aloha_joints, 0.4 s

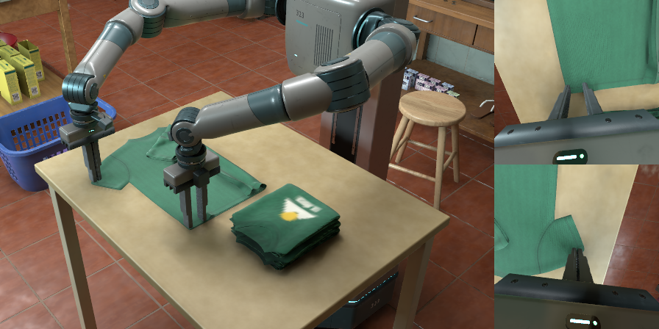R joints 95 12 -114 48 -71 76 -58, 793 -139 14, 0 0 -100, 100 3 0, 2. L joints 102 26 -119 82 -75 68 -38, 694 177 16, 0 0 -100, -100 -3 0, 31. Torso joints 590. Base. Camera 1311 1101 936, -53 -63 -57, -77 64 1
[1.783, 0.450, -2.083, 1.427, -1.307, 1.192, -0.666, 0.24, 1.653, 0.202, -1.993, 0.844, -1.236, 1.318, -1.013, 0.02, 0.590, 0.000, 0.000, 0.000]

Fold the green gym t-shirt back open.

[1.788, 0.452, -2.078, 1.428, -1.302, 1.201, -0.672, 0.27, 1.648, 0.201, -1.995, 0.842, -1.235, 1.320, -1.015, 0.04, 0.590, 0.000, 0.000, 0.000]
